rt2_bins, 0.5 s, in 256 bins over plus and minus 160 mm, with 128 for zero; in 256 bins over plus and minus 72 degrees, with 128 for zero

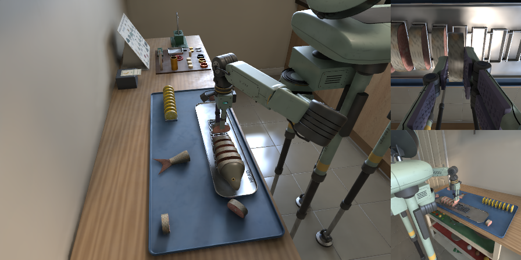R 511 -1 104, 0 1 -100, -2 -100 -1, 19. Base. Camera 708 758 700, -9 -77 -63, -99 14 -2

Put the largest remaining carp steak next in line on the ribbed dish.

0 127 125 105 128 128 129 225 128 128 128
